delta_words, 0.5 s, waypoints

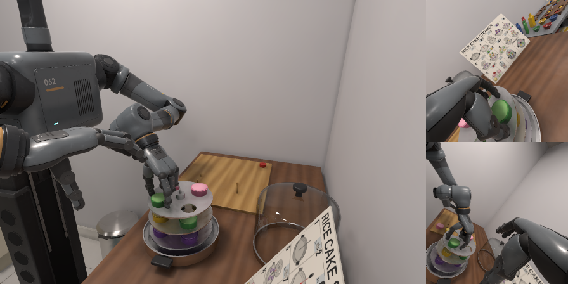R -183 212 391, 35 86 37, 60 -50 62, 96, tips 17 -13 122, 29 106 123, 6 107 125, -18 107 121. L -136 382 591, 1 100 -1, -78 1 62, 39, tips 16 -8 123, 27 -84 125, 6 -43 72, -13 -40 64. Base. Camera 544, 0 35 94, 100 -1 0

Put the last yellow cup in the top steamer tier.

R right 0 L right 1 up 12 away 1 open 1t500500500i500500500m500500503r500500503 B500500500
